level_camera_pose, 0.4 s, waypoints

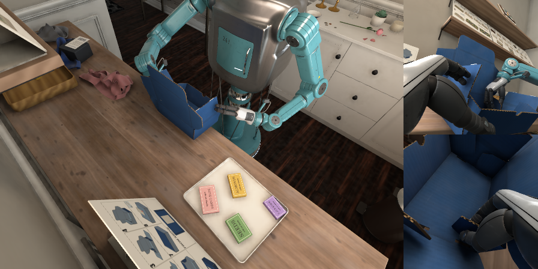R -139 747 736, 1 98 19, 57 15 -81, 0, tips 17 39 123, 17 51 122, 4 51 122. L 114 693 676, -83 21 52, 53 62 59, 92, tips 15 5 124, 21 -105 124, 4 -98 125. Base. Camera 1575, 2 80 60, 100 -3 0
R465687434501598519557515419000t500500500i500500500m500500500 L529673419417521552553562559092t500500500i500500500m500500500 B500500500

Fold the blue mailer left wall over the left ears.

R465690435502598521558517420000t503526488i503486493m500497498 L518673416419522554553569550077t500495500i500512502m500508501
